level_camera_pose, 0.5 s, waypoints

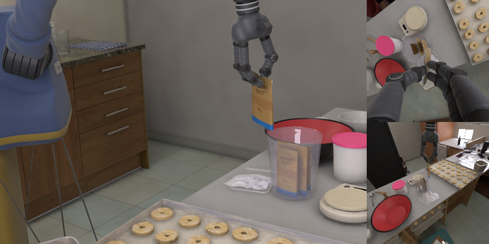R 186 325 1435, 15 99 4, -90 15 -41, 0, tips 0 -12 178, 15 8 179, -15 6 179. Camera 1473, -1 29 96, 100 5 0
R547581609515599504410515459000t500500500i500500500m500500500

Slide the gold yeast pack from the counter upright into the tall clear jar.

R565582611502600500425502434000t500504498i500496499m500498499
